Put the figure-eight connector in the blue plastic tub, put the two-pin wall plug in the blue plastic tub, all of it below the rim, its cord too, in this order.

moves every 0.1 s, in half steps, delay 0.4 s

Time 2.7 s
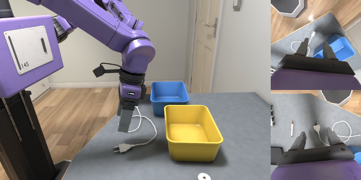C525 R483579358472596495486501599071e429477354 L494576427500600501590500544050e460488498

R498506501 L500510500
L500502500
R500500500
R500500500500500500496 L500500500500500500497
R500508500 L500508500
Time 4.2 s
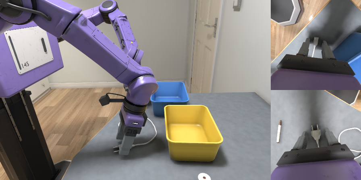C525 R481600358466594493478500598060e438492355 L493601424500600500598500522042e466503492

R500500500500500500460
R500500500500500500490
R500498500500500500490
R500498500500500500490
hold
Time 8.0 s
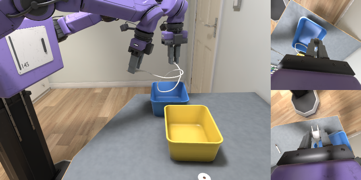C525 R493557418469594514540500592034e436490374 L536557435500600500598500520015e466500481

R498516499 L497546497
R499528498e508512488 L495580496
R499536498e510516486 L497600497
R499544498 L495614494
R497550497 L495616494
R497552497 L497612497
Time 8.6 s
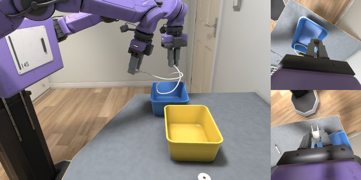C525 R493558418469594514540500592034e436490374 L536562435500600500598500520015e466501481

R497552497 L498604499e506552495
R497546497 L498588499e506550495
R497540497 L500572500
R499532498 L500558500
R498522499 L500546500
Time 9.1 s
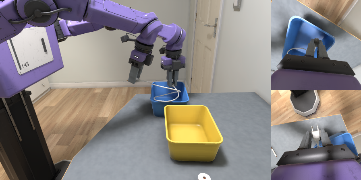C525 R492567417469594514540500592034e438493372 L535583434499600500598501520015e468510481

R498512499 L498530499
R498506499
L500504500
hold
hold
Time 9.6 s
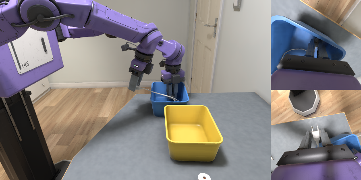C525 R492575417469594514540500592034e439496372 L535599434500600500598500520015e469519479

L500500500500500500513
hold
hold
hold
L500494500
L500474500
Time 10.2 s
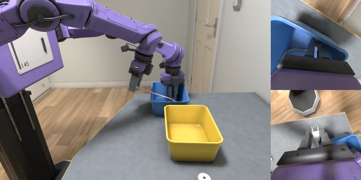C525 R492576417469594514540500592034e439496372 L535601434500600500598500520024e469520479

L500448500
L498412499
L498386499
L498368506
L500370515e489440524
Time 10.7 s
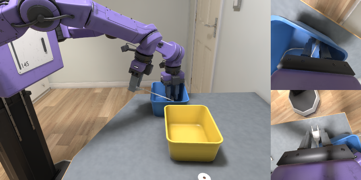C525 R492576417469594514540500592034e439496372 L535600434500600500598500520028e469519479

Re505512483 L500406515e492462519
Re510522467
Re515532458 L499486502
Re515536458
Re514540460
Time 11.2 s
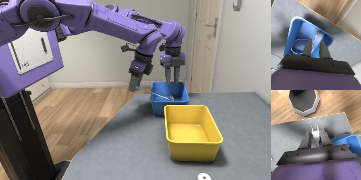C525 R492576417469594514540500592034e439496372 L535580434500600500598500520028e468507483

R500498500500502500500e511540464 L499498504
R507498504502512501500e509532478 L500480535
R518500510502526499500e505520489 L503458574
R533500516504542499500e502512501 L504450612
R541500525505558497500e503506503 L502460630
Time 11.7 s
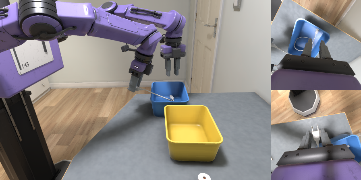C525 R492576417469594514540500592034e442502364 L535571436500600500598500520028e467505484

R548498527507568498500e501502502 L501472636
R553500526507574498500 L502478632
R555500525507574496500 L502482609
R557498526507574496500 L502488584
R558498524507576496500 L499492550
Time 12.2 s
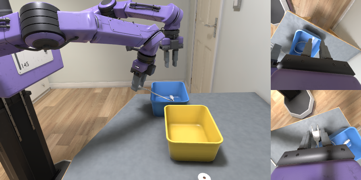C525 R496576419473594521558499581034e443507362 L536564451500600500598500520028e465500496

R558498524507576496500
R558500522507576498500e499494510
R558498522507576496500e498492512
R559498520507576496500
R559498520507576496500
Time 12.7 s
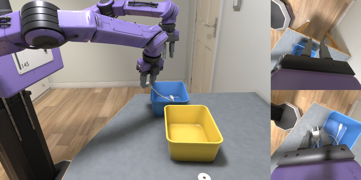C525 R508576424490593536592494539034e443507363 L536561473500600500598500520028e461499509

R557498519505572497500
R553498518505570497500
R545498516505558497500
R534498510503546497500
R521498506503528497500
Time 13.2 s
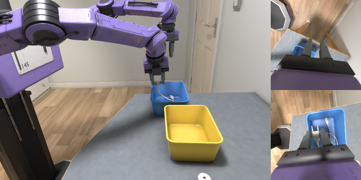C525 R520576429513591540599493485034e442505366 L536561474500600500598500520028e460499509

hold
hold
hold
R499516502
R501534504501500496500
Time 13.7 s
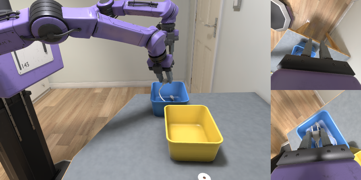C525 R529576432529589535585493447034e441505374 L536561474500600500598500520028e460499509

R500556506502500494500
R500564506503500490500
R501560504
R499552504
R499544502
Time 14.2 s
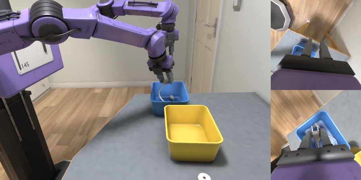C525 R529578432531589535583492445034e441506375 L536561474500600500598500520028e460499509

R499538502
R500526500
hold
hold
hold
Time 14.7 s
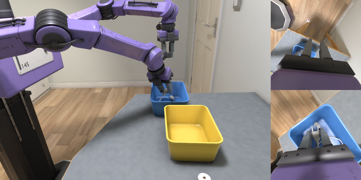C525 R529589433534587536583490445034e442512376 L536561474500600500598500520028e460499509

hold
R500500500500500500513
hold
hold
hold
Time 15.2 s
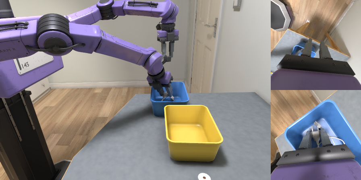C525 R529593433535587536583489445034e442514376 L536561474500600500598500520028e460499509

R500496500
R497476497
R495452494e499462481
R491418489
R488394486
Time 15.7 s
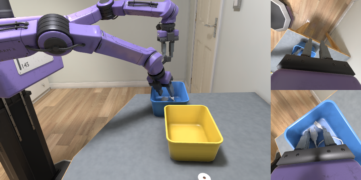C525 R529593433535587536583489445047e442514376 L536561474500600500598500520028e460499509

R485376481
R480374475
R470384455
R458400433
R448422409e448400430
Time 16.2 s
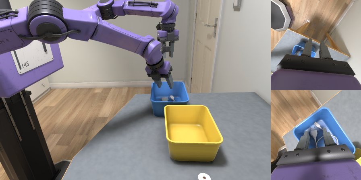C525 R528580432535587536583489445047e441505373 L536561474500600500598500520028e460499509

R442442395e440410428
R441456390
R445464393
R451472412
R464480433
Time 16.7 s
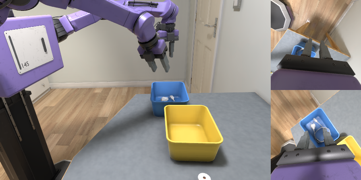C525 R520558419535586536583489445047e434483362 L536561474500600500598500520028e460499509

R479488460
hold
R497500495
hold
hold
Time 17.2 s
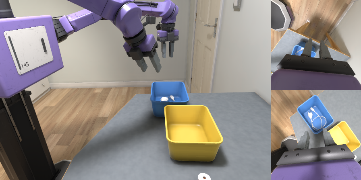C525 R510551401535586536583489445047e422471348 L536561474500600500598500520028e460499509

hold
hold
hold
hold
hold
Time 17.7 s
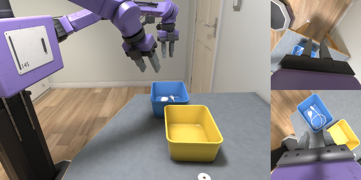C525 R509551399535587536583489445047e421470346 L536561474500600500598500520028e460499509

hold
hold
hold
hold
hold
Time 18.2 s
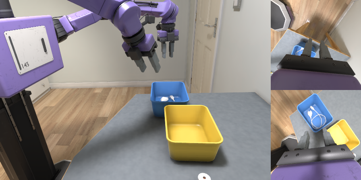C525 R509551399535587536583489445047e421470346 L536561474500600500598500520028e460499509

done
